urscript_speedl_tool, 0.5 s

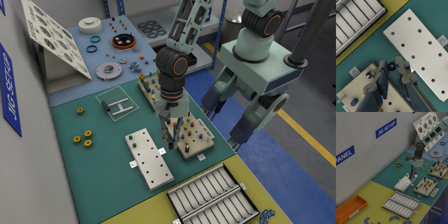R 11 647 411, 0 97 -26, -100 -1 -2, 14. Base. Camera 756, 0 77 64, 100 0 0

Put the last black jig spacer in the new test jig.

speedl(in_tool([-0.076, -0.215, -0.023, 0.13, 0.01, -0.48]), a=5)
rq_move(255)
set_base([0.000, 0.000, 0.000])
